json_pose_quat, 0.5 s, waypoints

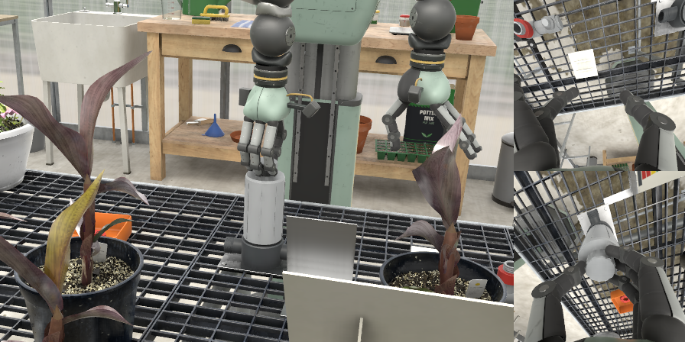R 551 -5 952, -1 -1 -100, 97 -23 0, 36, tips 0 -26 144, 23 17 145, 0 28 147, -23 17 145. L 460 259 984, 0 0 -100, -27 -96 0, 59, tips 0 39 145, 23 -102 129, 0 -37 147, -23 -102 129. Base. Camera 1621 218 1337, -92 -20 -34, -23 97 4
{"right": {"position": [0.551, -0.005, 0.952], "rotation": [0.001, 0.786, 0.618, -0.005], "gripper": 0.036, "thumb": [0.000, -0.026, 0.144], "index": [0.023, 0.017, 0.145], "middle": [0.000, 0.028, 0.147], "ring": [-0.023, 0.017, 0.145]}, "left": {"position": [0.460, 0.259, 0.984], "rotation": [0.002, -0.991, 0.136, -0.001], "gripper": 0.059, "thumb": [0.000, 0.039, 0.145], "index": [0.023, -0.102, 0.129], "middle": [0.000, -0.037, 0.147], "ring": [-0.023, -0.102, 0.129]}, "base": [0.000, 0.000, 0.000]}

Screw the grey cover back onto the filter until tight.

{"right": {"position": [0.553, -0.003, 0.951], "rotation": [-0.004, 0.761, 0.649, -0.006], "gripper": 0.039, "thumb": [0.000, -0.027, 0.145], "index": [0.023, 0.019, 0.145], "ring": [-0.023, 0.019, 0.145]}, "left": {"gripper": 0.060, "middle": [0.000, -0.038, 0.147], "ring": [-0.023, -0.103, 0.129]}}
